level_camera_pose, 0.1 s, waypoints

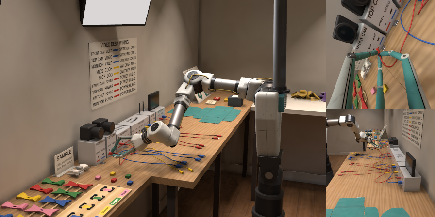R -233 654 1867, -75 52 41, 45 86 -25, 7, tips 0 -17 201, 6 2 199, -6 1 199. Base. Camera 717, 0 22 98, 100 0 0
R442664717425552541545586475007t500500500i500500500m500500500 B500500500

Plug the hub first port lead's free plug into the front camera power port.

R437669717415542532539591484000t500507498i496494498m503497499
